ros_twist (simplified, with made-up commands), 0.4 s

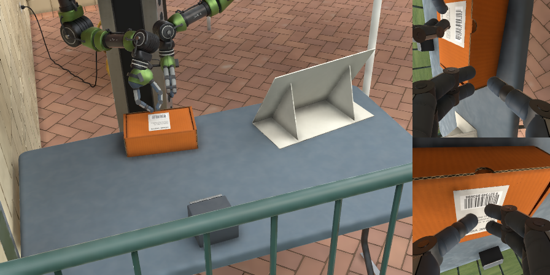R 363 178 859, 33 40 -86, -41 88 25, 8, tips 0 -13 146, 12 12 146, -12 12 146. L 236 218 849, 76 20 -62, -60 -16 -79, 14, tips 0 16 145, 12 -15 147, -12 -15 146. Base. Camera 2005 628 1876, -81 -13 -57, -12 99 -5

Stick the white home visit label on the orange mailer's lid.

right_twist: {linear: {x: -0.015, y: 0.052, z: -0.008}, angular: {x: 0.00, y: 0.00, z: 0.00}}
right_gripper: {position: 0.008}
right_thumb: {thumb_x: 0.000, thumb_y: 0.000, thumb_z: 0.000}
right_index: {index_x: 0.000, index_y: 0.000, index_z: 0.000}
right_middle: {middle_x: 0.000, middle_y: 0.000, middle_z: 0.000}
left_twist: {linear: {x: 0.000, y: 0.000, z: 0.000}, angular: {x: 0.00, y: 0.00, z: 0.00}}
left_gripper: {position: 0.014}
left_thumb: {thumb_x: 0.000, thumb_y: 0.000, thumb_z: 0.000}
left_index: {index_x: 0.000, index_y: 0.000, index_z: 0.000}
left_middle: {middle_x: 0.000, middle_y: 0.000, middle_z: 0.000}
cmd_vel: {linear: {x: 0.000, y: 0.000}, angular: {z: 0.000}}
